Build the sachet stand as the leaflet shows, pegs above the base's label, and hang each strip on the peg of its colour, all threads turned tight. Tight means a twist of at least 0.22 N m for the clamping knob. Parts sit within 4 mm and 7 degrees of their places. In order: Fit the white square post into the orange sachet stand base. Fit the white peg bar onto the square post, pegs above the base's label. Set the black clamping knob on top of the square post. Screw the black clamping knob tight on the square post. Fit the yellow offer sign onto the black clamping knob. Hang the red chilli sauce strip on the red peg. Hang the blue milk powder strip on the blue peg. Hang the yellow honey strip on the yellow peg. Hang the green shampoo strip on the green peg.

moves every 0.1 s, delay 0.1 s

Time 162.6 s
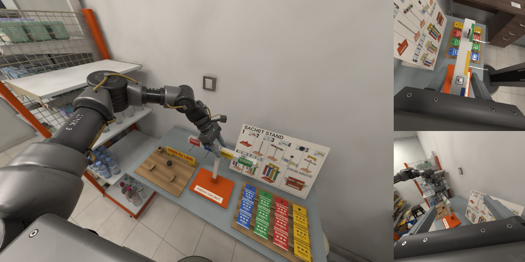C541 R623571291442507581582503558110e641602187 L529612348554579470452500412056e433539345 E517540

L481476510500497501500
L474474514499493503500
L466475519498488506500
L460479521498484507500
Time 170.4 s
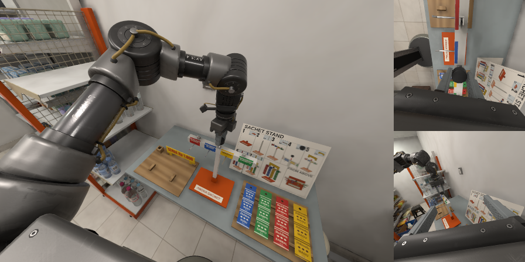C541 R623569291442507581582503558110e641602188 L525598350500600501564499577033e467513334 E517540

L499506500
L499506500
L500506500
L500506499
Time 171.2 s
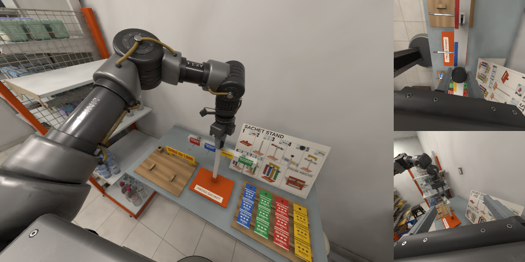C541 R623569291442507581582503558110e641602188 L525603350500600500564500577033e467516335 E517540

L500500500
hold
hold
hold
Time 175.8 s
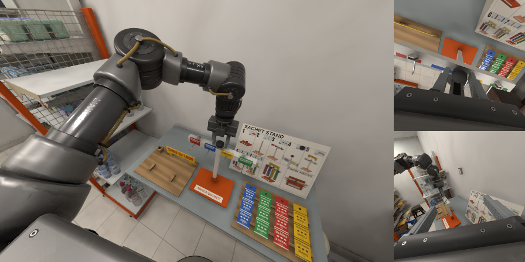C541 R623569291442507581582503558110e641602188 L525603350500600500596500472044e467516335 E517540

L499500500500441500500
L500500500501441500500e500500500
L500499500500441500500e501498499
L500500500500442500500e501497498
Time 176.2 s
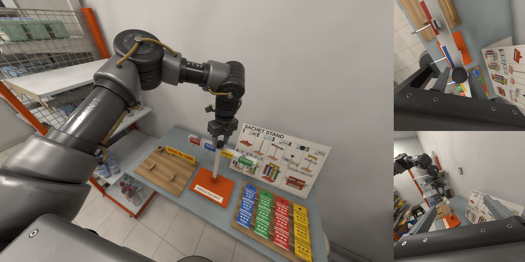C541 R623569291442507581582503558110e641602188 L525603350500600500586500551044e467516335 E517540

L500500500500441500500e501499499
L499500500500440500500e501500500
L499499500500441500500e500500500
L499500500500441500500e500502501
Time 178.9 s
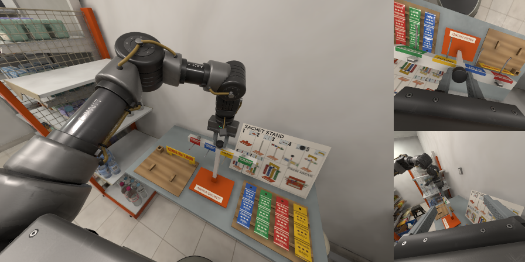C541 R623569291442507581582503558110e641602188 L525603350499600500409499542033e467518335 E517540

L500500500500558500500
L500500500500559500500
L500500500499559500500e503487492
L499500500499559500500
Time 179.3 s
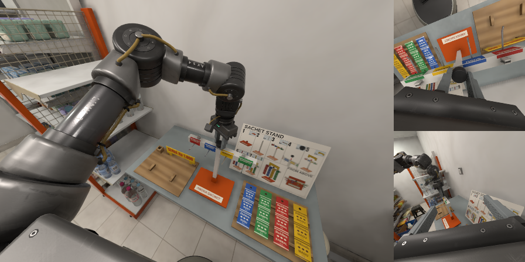C541 R623569291442507581582503558110e641602188 L525603350500600500458500591033e468514334 E517540

L499500500500559500500
L499500500500559500500e505487491
L500500500500559500500
L500500500500559500500
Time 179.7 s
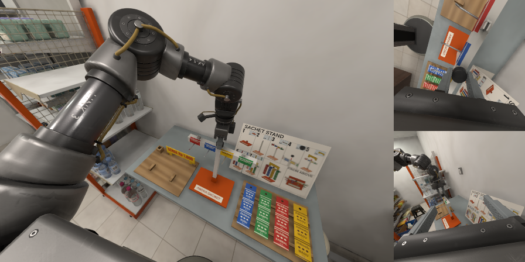C541 R623569291442507581582503558110e641602188 L525603350500600500537500593033e469508330 E517540

L500500500500559501500e504495496
L499500500500559501500e502499499
L499500500500559501500
L499500500500558501500e501500499
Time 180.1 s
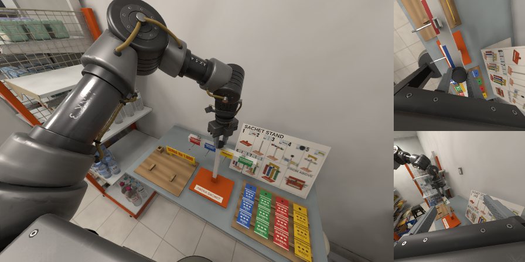C541 R623569291442507581582503558110e641602188 L525603350500600500594500535033e470506328 E517540

L499500500500559501500e501502501
L499500500500559501500
L499500500500559501500e502500500
L499500500500559501500
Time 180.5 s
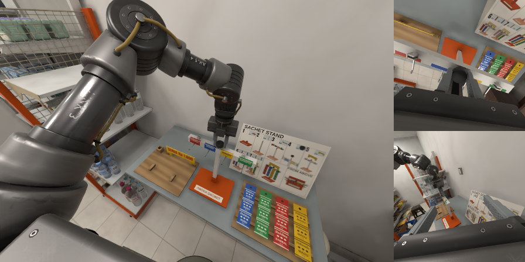C541 R623569291442507581582503558110e641602188 L525603350500600500590500455033e471505328 E517540

L499500500500558501500e501501500
L499500500500559501500e501501500
L499500500500559500500
L499500501500559500500e501500499
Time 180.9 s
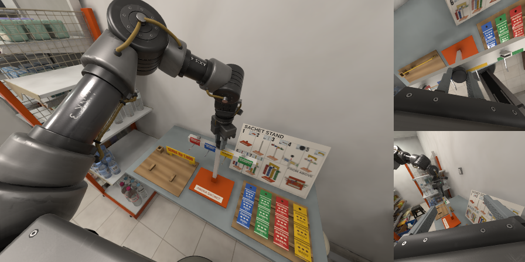C541 R623570291442507581582503558110e641602188 L525603350500600500529500404033e471506328 E517540

L500500500501559500500e501500499
L500500500500559500500e501501500
L500500500500559500500e501500500
L500500500500559500500
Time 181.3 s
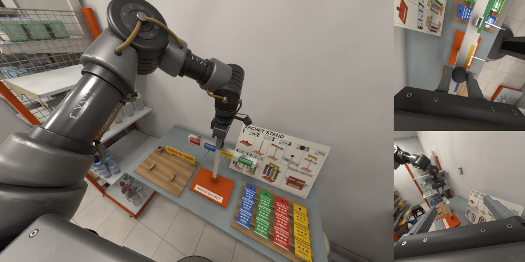C541 R623569291442507581582503558110e641602188 L525603350500600500449500414033e471505328 E517540

L499500500500559500500
L499500500500555500512
L500500500500536500500
hold
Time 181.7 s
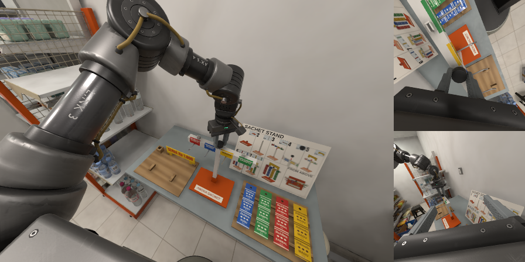C541 R623569291442507581582503558110e641602188 L525603350500600500403500476033e472503326 E517540

L500500500500503500500
hold
hold
L499500500500496500500
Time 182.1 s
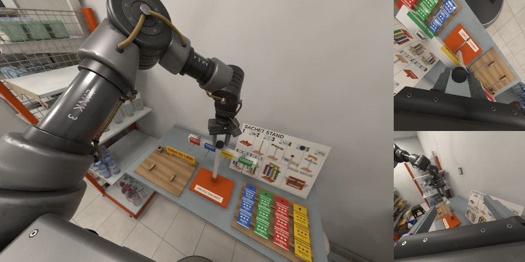C541 R623569291442507581582503558110e641602188 L525603350500600500400500490045e473502325 E517540

L499500500500477500500
L500500500500456500500
L500500500500444500500
L500500500500440500500
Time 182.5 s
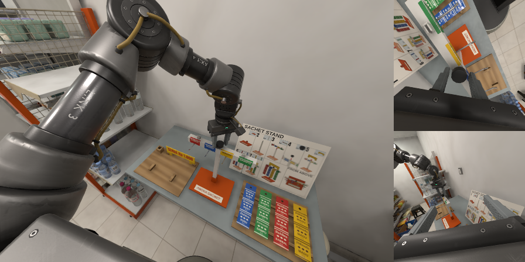C541 R623569291442507581582503558110e641602188 L525603350499600500408500462045e472504327 E517540

L500500500500441500500
L499500500501441500500
L499500500500442500500
L500500500500442500500
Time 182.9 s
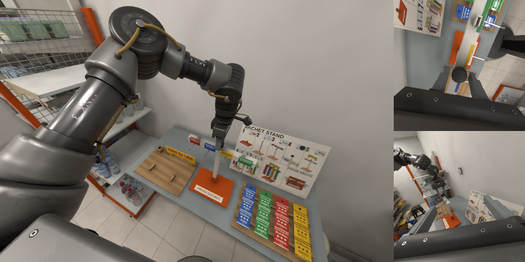C541 R623569291442507581582503558110e641602188 L525603350500600500466500406045e469509331 E517540

L500500500500441500500
L500500500501441500500
L500500500500441500500
L500500500500441500500e500505502
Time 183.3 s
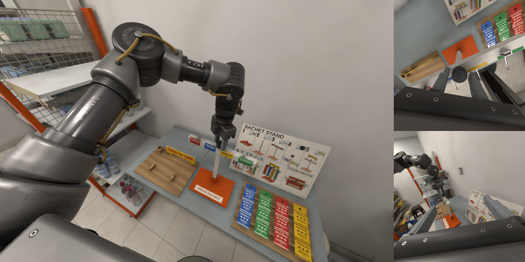C541 R623569291442507581582503558110e641602188 L525603350500600500545500411045e468515334 E517540

L499500500500441500500
L500500499500441500500e501498499
L500500500500441500500e501498499
L500499500500442501500e502496498
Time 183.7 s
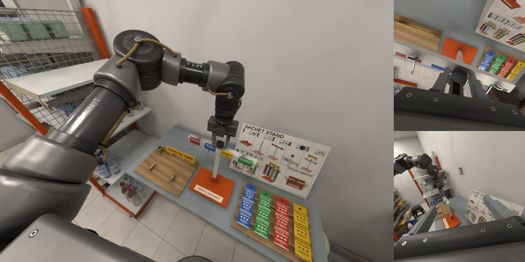C541 R623569291442507581582503558110e641602188 L525603350500600500596500473045e467517335 E517540

L499500500500441500500e501500500
L500500500500441500500e500500500
L499500500500441500500e500502501
L500499500500442500500e500500500
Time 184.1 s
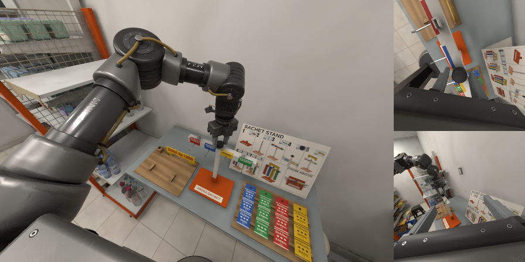C541 R623569291442507581582503558110e641602188 L525603350500600500585500552045e467516335 E517540

L500500500500441500500e500498499
L500500500500441500500e501499499
L499500500500440500500e500500500
L499500500500441500500e500502501
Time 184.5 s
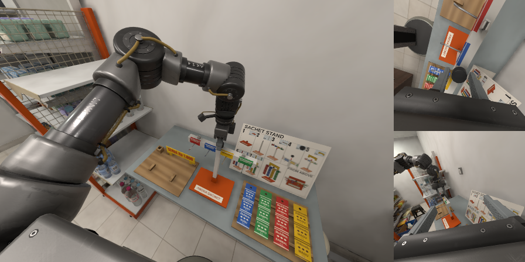C541 R623569291442507581582503558110e641602188 L525603350500600500520500598045e468516334 E517540

L499500500500441500500e500500500
L500500500500441500500e501501500
L500500500500441500500
L500500500500445500500
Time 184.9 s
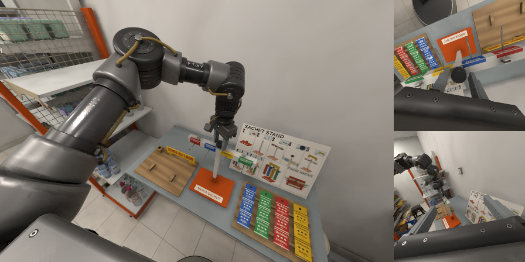C541 R623569291442507581582503558110e641602188 L525603350500600500442500581045e467516335 E517540

L499500500500464500500
hold
hold
L500500499500500500460
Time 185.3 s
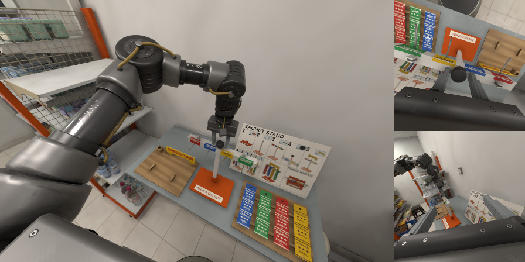C541 R623569291442507581582503558110e641602188 L525603350500600500409500541045e467519336 E517540

L500500499500500500460
L500500500500500500461
L500500500
hold
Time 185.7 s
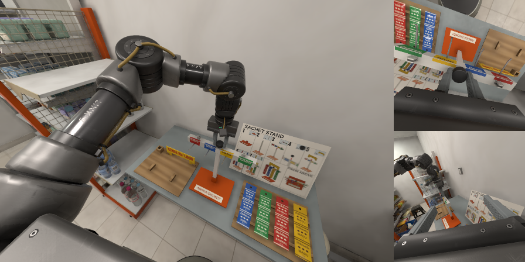C541 R623569291442507581582503558110e641602188 L525603350500600500409500541033e467519336 E517540

hold
L500500500500523500500e501492497
L500500500500546500500
L500500500500558500500
L500500500500559500500e502488493
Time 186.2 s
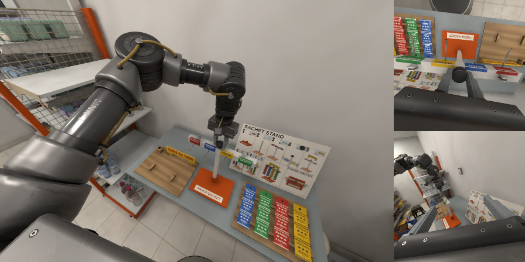C541 R623570291442507581582503558110e641602188 L525604350500600500425500566033e467517335 E517540

L499500500500559500500
L499500500499559500500
L500500500500559500500e504487492
L500500500500559500500
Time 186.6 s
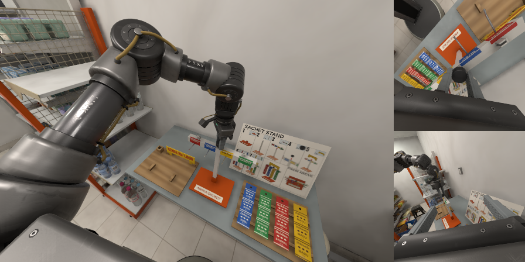C541 R623569291442507581582503558110e641602188 L525603350500600500497500600033e468512333 E517540

L499500500500559500500
L499500500500559501500e506487491
L500500500500559501500
L500500500500559501500e504494495
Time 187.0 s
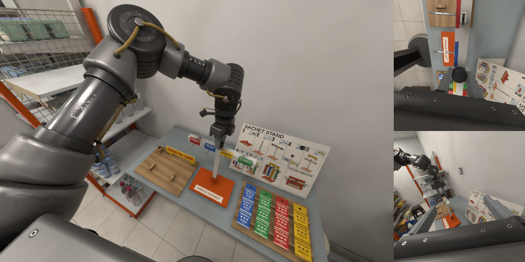C541 R623569291442507581582503558110e641602188 L525603350500600500571500570033e470507329 E517540

L499500500500558501500e500501500
L499500500499559501500
L499500500499558501500e501500499
L499500500500559501500e501501500
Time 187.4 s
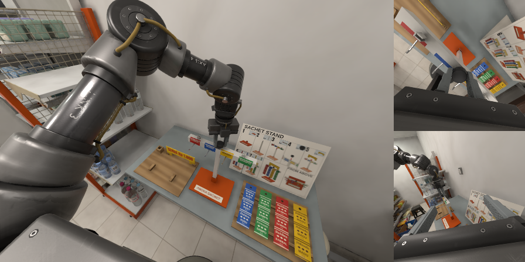C541 R623569291442507581582503558110e641602188 L525603350500600500600500497033e471506328 E517540

L499500500500559501500
L499500500500560501500e502499499
L499500500500560501500
L499500500500558500500e501501500
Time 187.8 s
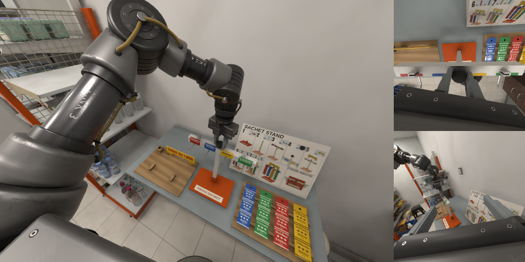C541 R623569291442507581582503558110e641602188 L525603350500600500565500424033e471506328 E517540

L499500500500559500500e500501500
L499500500500559500500e500502501
L500500500500559500500e501501501
L500500500500559500500e500501501
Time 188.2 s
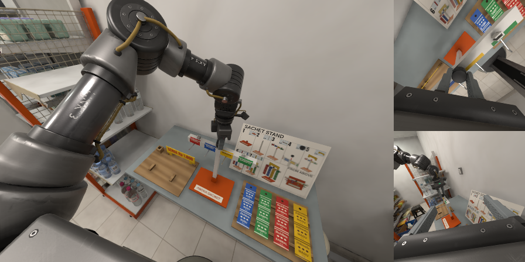C541 R623569291442507581582503558110e641602188 L525603350500600500489500401033e471506328 E517540

L500500500500559500500e501499499
L499500500500559500500e500500500
L499500500500560500500
L500500500500555500512
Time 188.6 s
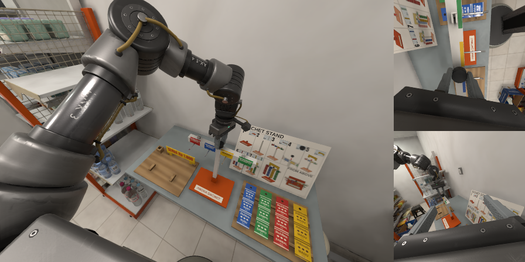C541 R623569291442507581582503558110e641602188 L525604350500600500420500440033e471506328 E517540

L500500500500536500500
hold
L499500500500503500500
L500500500500496500500
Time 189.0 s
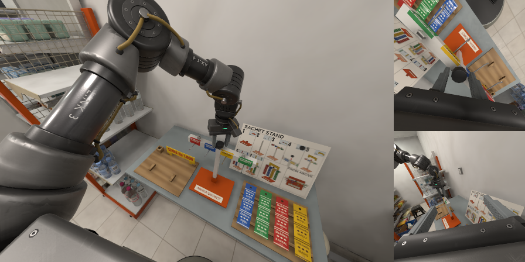C541 R623570291442507581582503558110e641602188 L525604350500600500401500489045e472504326 E517540

L500500500500477500500
L500500500500456500500
L499500500500444500500
L499500501500441500500
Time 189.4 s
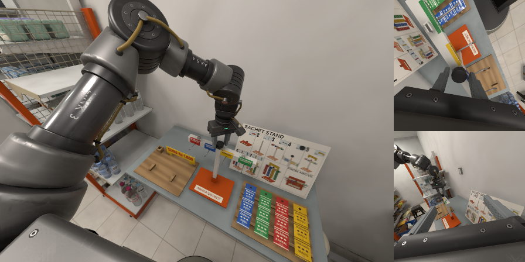C541 R623570291442507581582503558110e641602188 L525604350500600500408500461045e471506328 E517540

L499500500500441500500
L500500500500441500500
L500500500501440500500
L500500500500441500500
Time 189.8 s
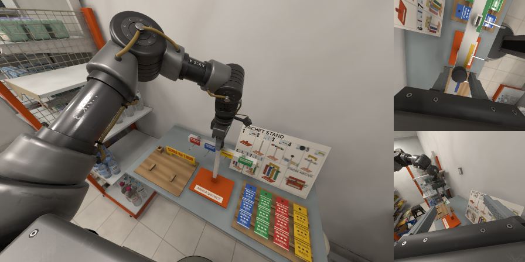C541 R623569291442507581582503558110e641602188 L525604350500600500466500406045e469511332 E517540

L500500500500441500500
L500500500500441500500
L499500500500440500500e500504502
L499500500500441500500
